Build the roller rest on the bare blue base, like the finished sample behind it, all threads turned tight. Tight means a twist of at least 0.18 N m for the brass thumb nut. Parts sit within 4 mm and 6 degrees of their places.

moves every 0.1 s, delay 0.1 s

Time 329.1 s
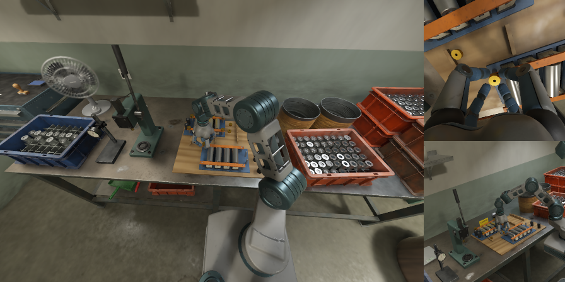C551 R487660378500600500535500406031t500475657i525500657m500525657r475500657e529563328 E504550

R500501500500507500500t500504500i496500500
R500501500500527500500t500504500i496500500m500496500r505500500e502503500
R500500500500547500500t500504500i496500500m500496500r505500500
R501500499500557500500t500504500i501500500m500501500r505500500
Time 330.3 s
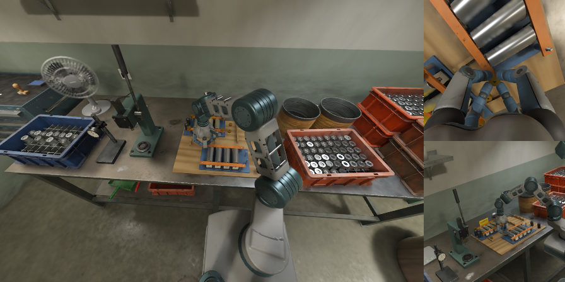C551 R487661378500600500400500498018t500482656i519500657m500519656r482500657e527562328 E504550

R500499500500560501500
R500499500500560500500
R500499500500560500500
R500498500500560500500e500499500
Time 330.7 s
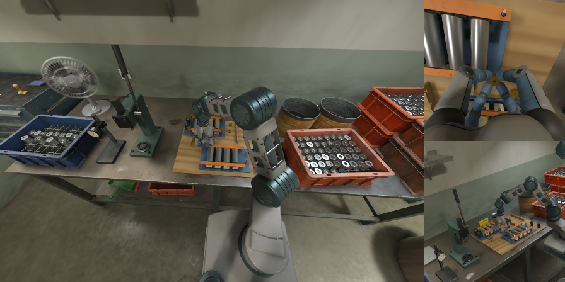C551 R487661378500600500444500583018t500482656i519500657m500519656r482500657e525560327 E504550

R500498500500559500500
R500499500500559500500
R500499500500560501500
R500498500500560501500
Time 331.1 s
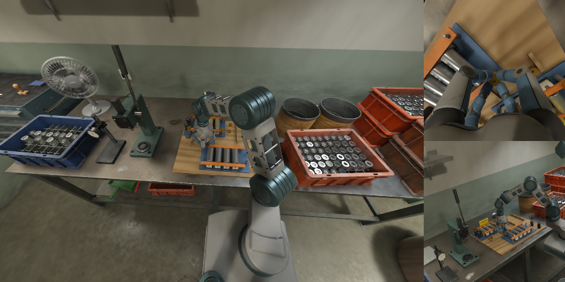C551 R487661378500600500527500596018t500482656i519500657m500519656r482500657e525560328 E504550

R500498500500560500500
R500498500500560500500
R500498500500559500500
R500498500500559500500
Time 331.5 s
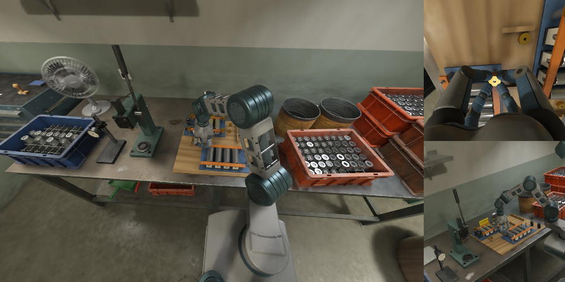C551 R487661378500600500592500540018t500482656i519500657m500519656r482500657e523558327 E504550

R500498500500560500500
R501498500500560500500
R501498500500556500500
R500498500500535500500e500500499
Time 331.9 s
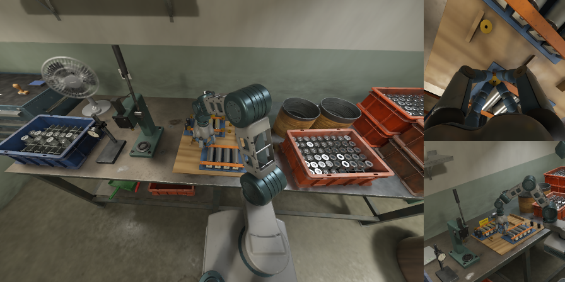C551 R487661378500600500594500465018t500482656i519500657m500519656r482500657e521557327 E504550

R501498500501513500500
Rt500510495i483500491m500483491r518500490
Rt500508496i486500493m500487493r515500492
Rt500507497i488500495m500489495r512500494
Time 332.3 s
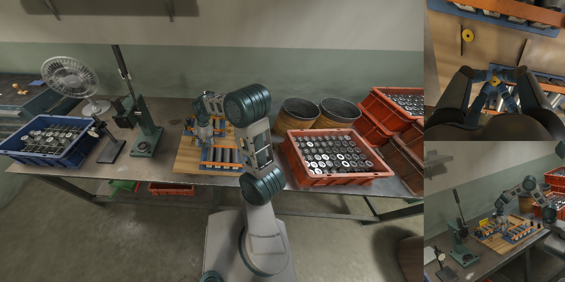C551 R487661378500600500578500438018t500482656i519500657m500519656r482500657e521557326 E504550

R501498500500499500500t500502499i496500498m500496498r504500498
R501498500500498500500t500499500i501500500m500501500r499500500
R501498500500497500500t500497500i503500500m500503500r497500500
R500498500500493500500t500497500i503500500m500503500r497500500
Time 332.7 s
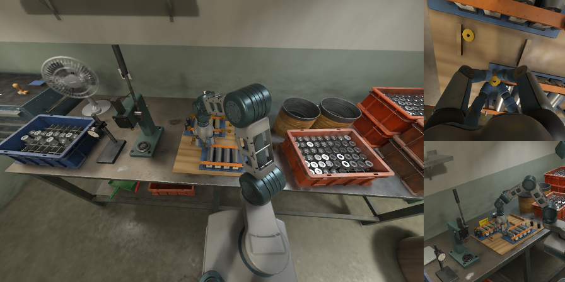C551 R487661378500600500580500439022t500480657i520500657m500521657r479500657e521557326 E504550

R500499500500474500500
R500500500500453500500
R500500500500443500500t500498500i502500500m500502500r498500500
R500500500500441499500r498500500
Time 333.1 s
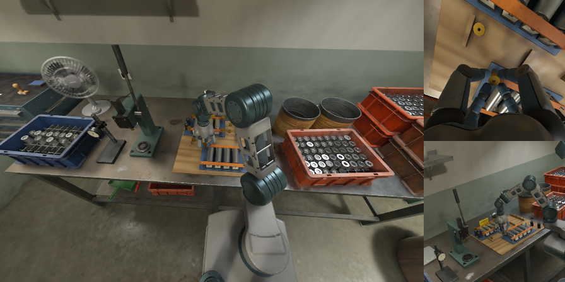C551 R487660378500600500598500482027t500477657i523500657m500523657r477500657e522558327 E504550

R500501500500440499500
R500501500500440500500i501500500
R500500499499440500500t500499500i501500500r499500500
R500500499500440500500m500501500
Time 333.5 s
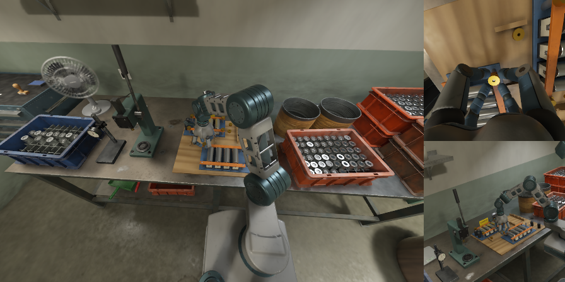C551 R487661378500600500576500565030t500476657i524500657m500524657r475500657e524559327 E504550

R500500500500441500500
R501500500500441500500
R500500500500440500500
R500500500500440500500e505504501
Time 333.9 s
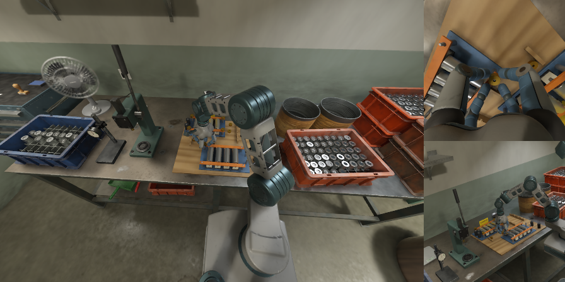C551 R488661378500600500499500600031t500475657i525500657m500525657r475500657e525559327 E504550

R500499500500441500500
R500500500500441500500
R500500500500440500500
R500500500500440499500
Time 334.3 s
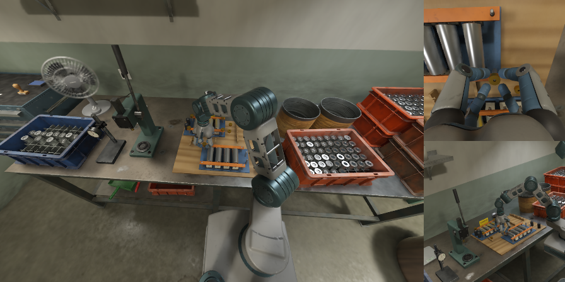C551 R487660378500600500430500571031t500475657i525500657m500525657r475500657e526561328 E504550

R500500500500441500500
R500500500500441500500
R500500500500440500500
R500500500501440500500
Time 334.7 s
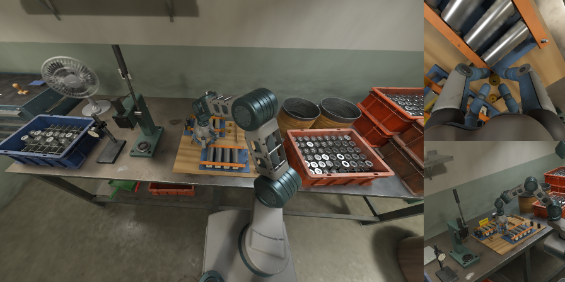C551 R487661378500600500400500491031t500475657i525500657m500525657r475500657e527562328 E504550

R500500500501441500500
R500500500500441500500
R500500500500440500500e504504500
R500500500500440500500
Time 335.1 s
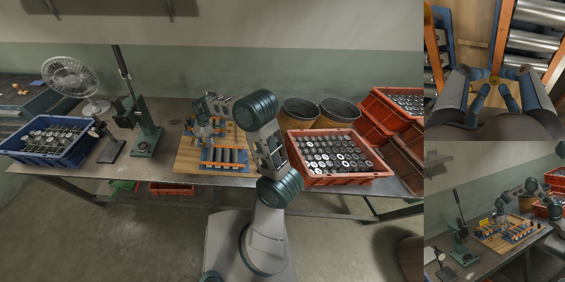C551 R487661378500600500452500412031t500475657i525500657m500525657r475500657e528563328 E504550

R501500500500441500500
R500500500500445500500
R500500500501465500500
R500499500501487500500
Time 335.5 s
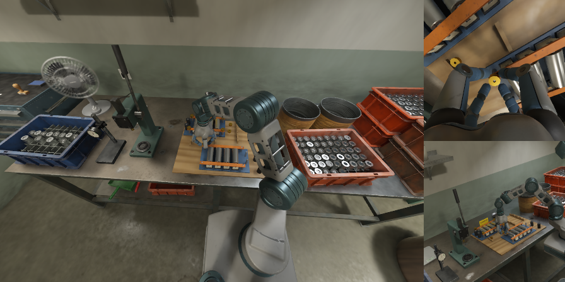C551 R487661378500600500531500405031t500475657i525500657m500525657r475500657e529564328 E504550

R500500500500498500500
hold
Rt500503500i496500500m500497500r504500500
R500500500500502500500
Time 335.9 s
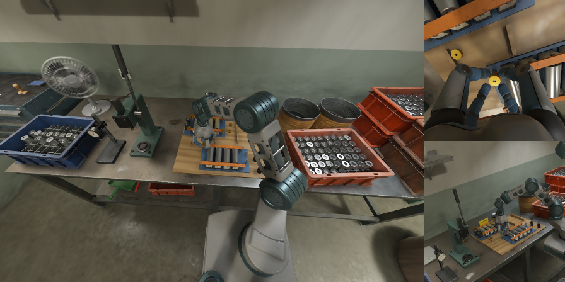C551 R487661378500600500536500407031t500475657i525500657m500525657r475500657e529564328 E504550

R500500500500507500500t500503500i496500500r504500500
R500500500500526500500t500504500i496500500m500497500r505500500
R501500500500546500500i496500500m500497500
R501500500500556500500t500504501i496500500m500497501r505500500
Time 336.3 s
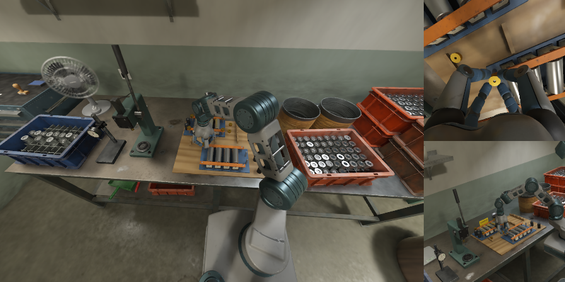C551 R487661378500600500520500402025t500478657i521500657m500522657r479500657e529564328 E504550

R500500500500558500500t500499501i501500500m500499501r500500499
R500500500500558500500t500504498i492500496m500493497r509500496e500500500
R500500500500558500500t500510494i483500491m500484491r518500491
R500500500500558500500t500514492i476500487m500478487r524500487
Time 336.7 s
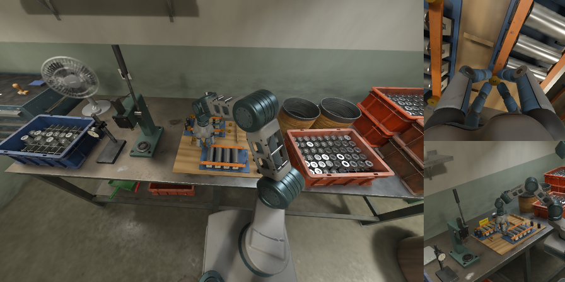C551 R487661378500600500432500426021t500480657i520500657m500520657r480500657e528563328 E504550

R500500500500558500500
R500499500500558500500i478500488m500480489r522500488
R500499500500558500500
R500499500500558501500
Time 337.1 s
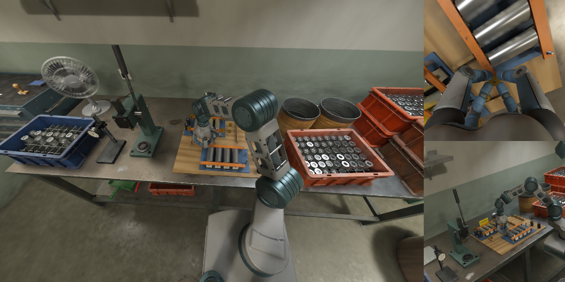C551 R487661378500600500400500503019t500482656i519500657m500519657r481500657e527562328 E504550

R500499500500558501500
R500499500500558500500
R500499500500558500500
R500498500500558500500
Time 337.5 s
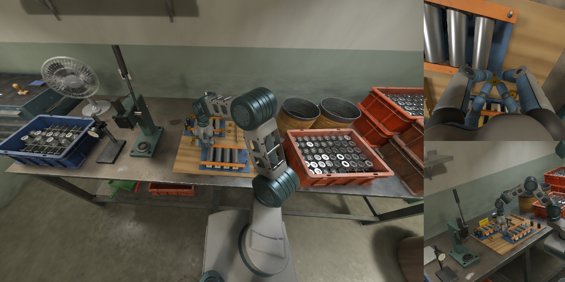C551 R487661378500600500428500570019t500482656i519500657m500519656r481500657e526561328 E504550

R500498500500558501500e500500500
R500499501500558501500
R500498501500558500500
R500498501500558500500
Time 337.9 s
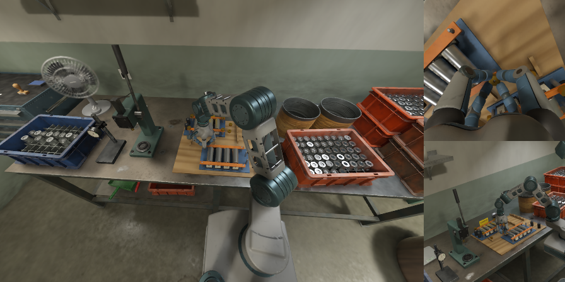C551 R487661378500600500516500599019t500481656i519500657m500519656r481500657e524560328 E504550

R500498500500558500500
R500498500500558501500
R500498501500555500500
R501498500501538500500
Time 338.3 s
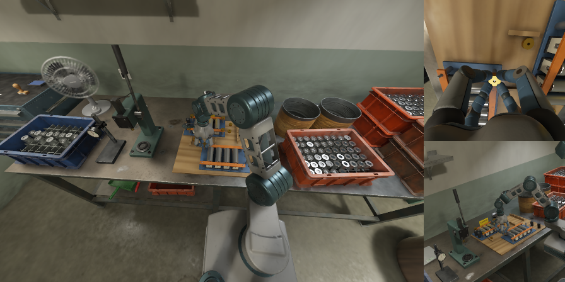C551 R487661378500600500579500562019t500481656i519500657m500519657r481500657e523559327 E504550

R501498500501518500500
R501498500500506500500
hold
hold
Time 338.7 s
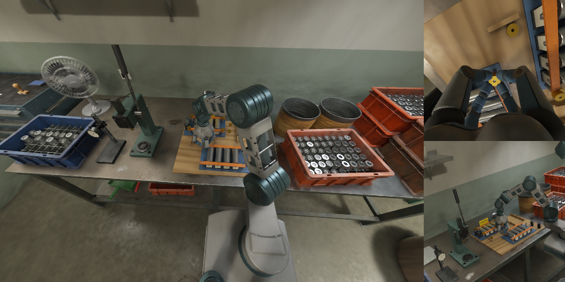C551 R487661378500600500595500530019t500481656i519500657m500519657r481500657e523558327 E504550

R500498500500513500500
R500498500500525500500
R500498500500530500500
R500498500501528500500
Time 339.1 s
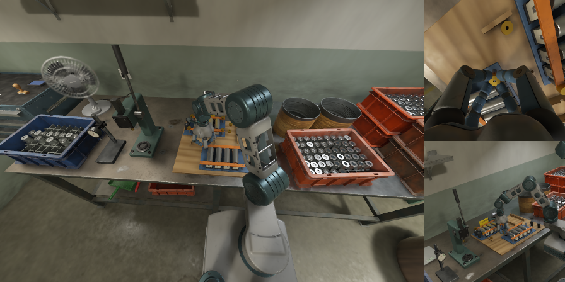C551 R487661378500600500599500513019t500481656i519500657m500519657r481500657e522558327 E504550

R500498500501521500500
R500498500500512500500
R500498500500506500500
hold
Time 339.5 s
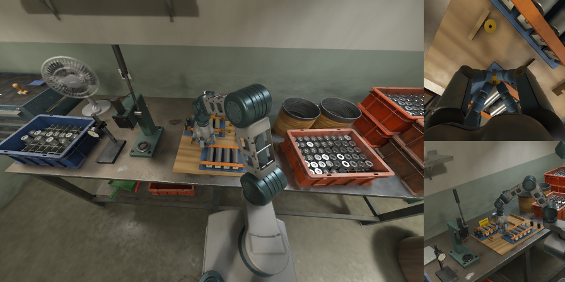C551 R487661378500600500599500483019t500481656i519500657m500519657r481500657e521558327 E504550

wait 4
R501497500
hold
hold
R500497500500500500500t500506498i488500495m500489495r511500495
R500497500500499500500t500501500i499500500m500501500r499500500
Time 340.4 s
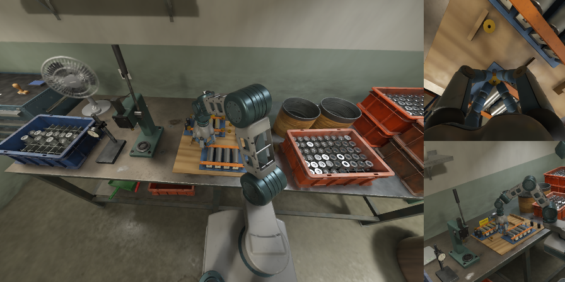C551 R487661378500600500598500482019t500481656i519500657m500519657r481500657e521558326 E504550

R500497500500499500500t500498500i502500500m500502500r498500500
R500497500500495500500t500496500i504500500m500504500r496500500
R500499500500474500500t500497499i503500499r498500499
R500501499500453500500m500502500e507504502
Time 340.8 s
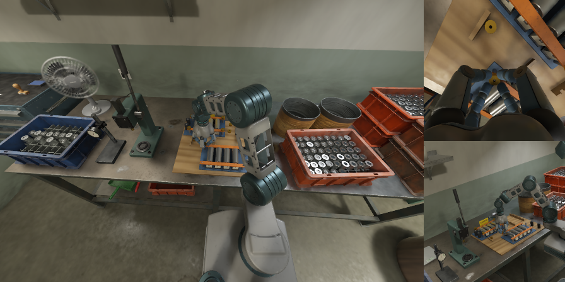C551 R487660378500600500600500491025t500478657i522500658m500523657r478500658e522558327 E504550

R501501499500443500500t500499500i503500500r497500500
R501500500500441500500t500498501m500501500
R499500500500440500500
R499501500500444500500t500498501m500501500
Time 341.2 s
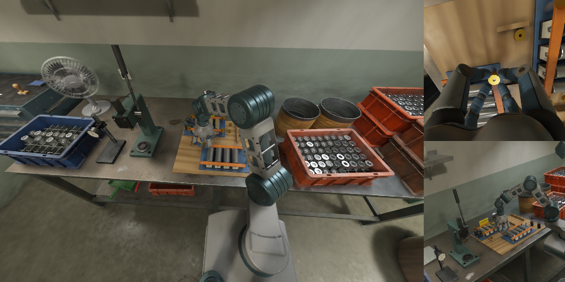C551 R487660378500600500581500559028t500477656i524500657m500524657r475500657e524559327 E504550

R501500500500464500500
R501500500
Rm500501500
hold
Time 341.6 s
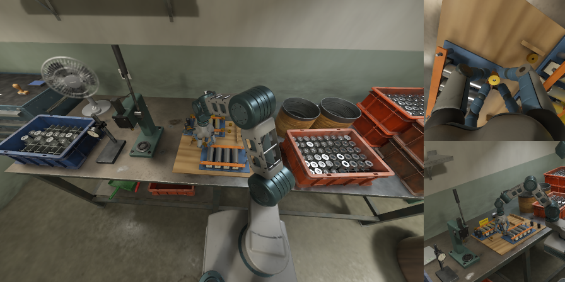C551 R487660378500600500538500592031t500475657i525500657m500525657r474500658e525559327 E504550

hold
hold
R500500500
R500501500
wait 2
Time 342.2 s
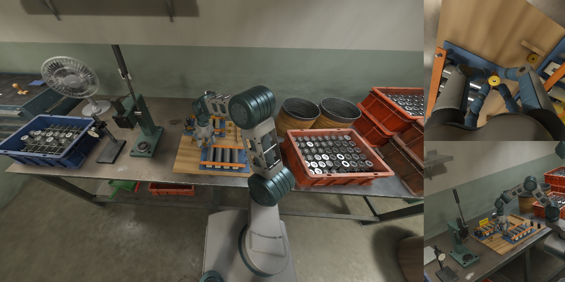C551 R487661378500600500539500592032t500475657i525500657m500526657r474500658e525559327 E504550

hold
R500500500t500505500i495500500m500496500r506500500
R500501500
Rt500505500i495500500m500496500
Ri495500500m500496500r506500500
Rt500500499i499500500m500496501r500500499
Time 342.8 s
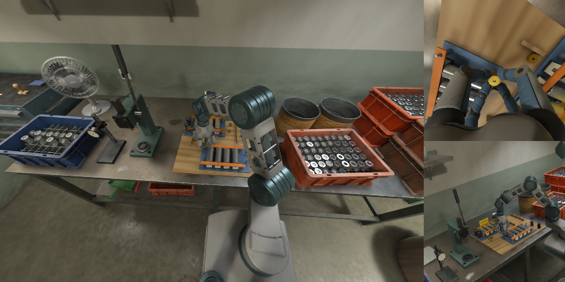C551 R487661378500600500539500592024t500479658i521500658m500522657r479500658e524559328 E504550

Rt500501499i498500499m500499500r502500499
R500502500500501500500t500508496i488500494m500490495r512500494
R500501500500507500500t500515493i478500488m500480488r523500488
R500500500500514500500t500520490i471500483m500473483r529500483
R500500501500517500500
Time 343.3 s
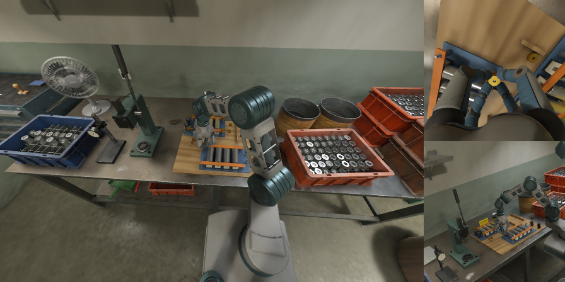C551 R487661378500600500545500589020t500481657i519500657m500519657r481500657e524559327 E504550

R500499501500518500500t500518491
R500499501500518500500t500517491m500475485r527500484
R500499500500517501500i474500484
R501499500500514501500
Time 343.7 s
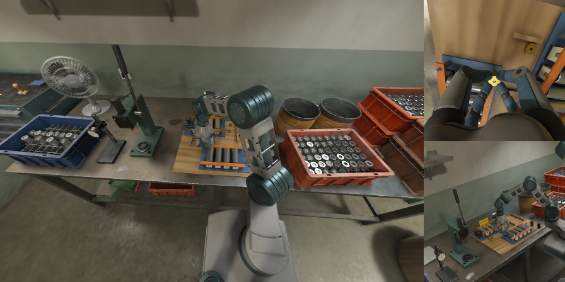C551 R487661378500600500564500577018t500482656i518500657m500519656r481500657e524559328 E504550

R500499500500510500500
hold
hold
Rt500513494i480500489m500481490r521500489
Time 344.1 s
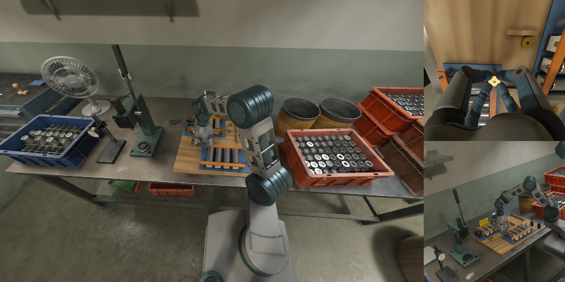C551 R487661378500600500574500567018t500482656i518500657m500519656r481500657e523559327 E504550

R501498500t500504498i493500497m500493497r507500497
Rt500499500i501500500m500501500r499500500
Rt500497500i503500500m500503500r497500500
Rt500497500i504500500m500504500r496500500
Ri502500499
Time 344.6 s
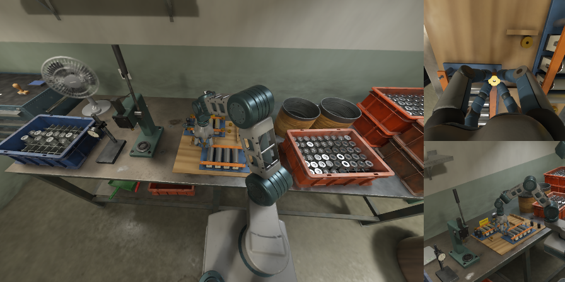C551 R487661378500600500574500567022t500479657i521500657m500521657r479500657e524559327 E504550

R500500500m500501500
R500500500500497500500t500499500i502500500m500501500
R500500500500482500500t500498500m500501500r499500500
R500501500500468500500i502500501m500502501r499500500
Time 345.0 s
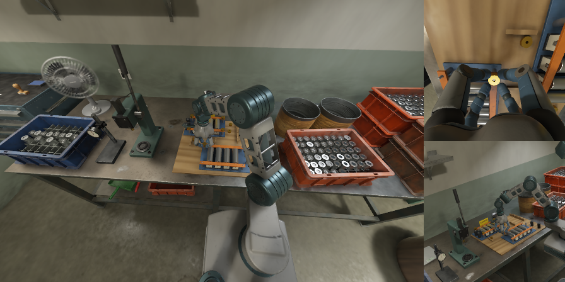C551 R487661378500600500571500570027t500477657i523500657m500523657r476500657e524559327 E504550

R500501500500475500500t500498501i502500501
Rr499500500
Ri501500500m500501500r499500500
hold
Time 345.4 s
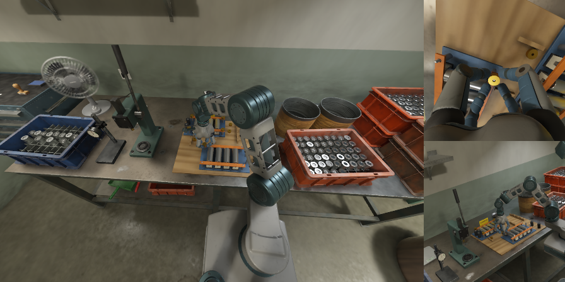C551 R487661378500600500549500587031t500475658i525500658m500525658r475500657e524559328 E504550

Rt500506500i495500500m500495500r505500500
Rr505500500
Rt500506500i495500500
R500501500t500501500i495500500m500495500r505500500
Rt500502499i498500499m500498499r501500499
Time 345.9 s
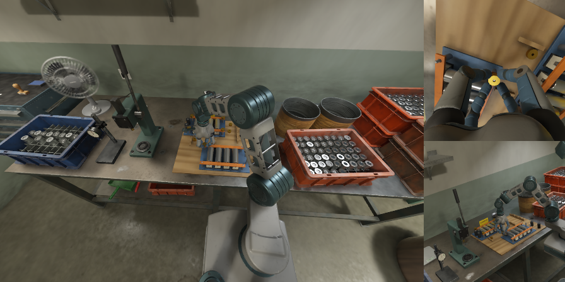C551 R487661378500600500549500587022t500479658i521500658m500521658r479500658e524559328 E504550

Rt500510495i487500494m500487494r513500494
Rt500518490i476500486m500476486r524500486
R500500500500501500500t500523487i468500480m500468480r532500480
R501500500500507500500i469500480m500469480
R501499500500514500500r530500481
